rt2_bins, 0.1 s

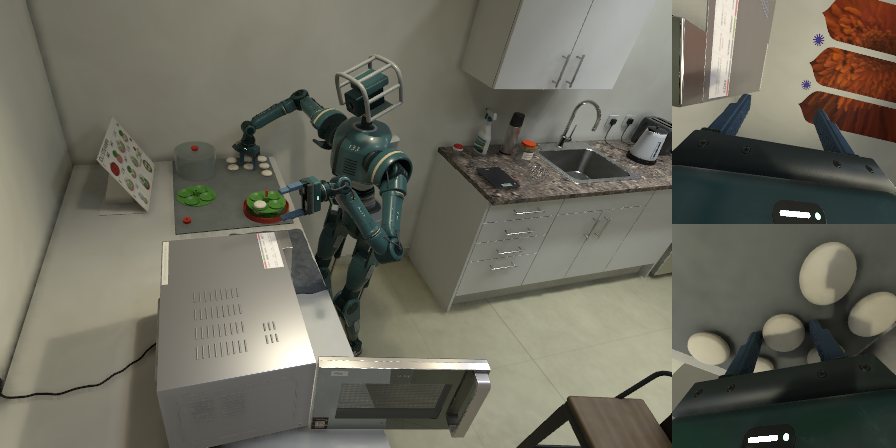R 264 -588 926, -1 0 -100, 49 -87 0, 68. L 560 291 1309, 100 -2 -9, 9 -2 100, 88. Base. Camera 1120 1242 2056, -51 -63 -59, -82 56 11

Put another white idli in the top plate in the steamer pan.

0 128 128 128 128 128 128 138 128 128 128 128 128 128 51 128 128 128
